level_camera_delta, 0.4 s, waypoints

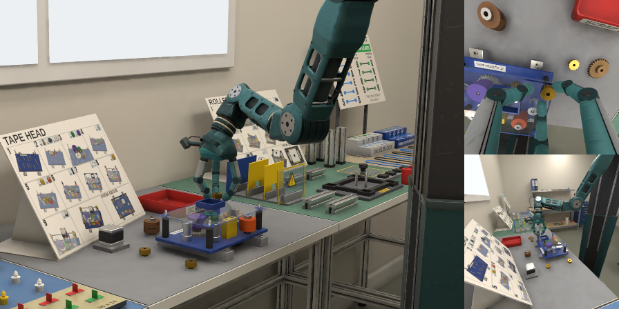R -26 453 1855, -1 100 1, 81 0 58, 34, tips 0 -24 152, 26 15 154, -20 12 152. Base. Camera 1401, 0 19 98, 100 -3 0

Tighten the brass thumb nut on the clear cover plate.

R513501507499500499496t500500500i494497498m500500500 B500500500
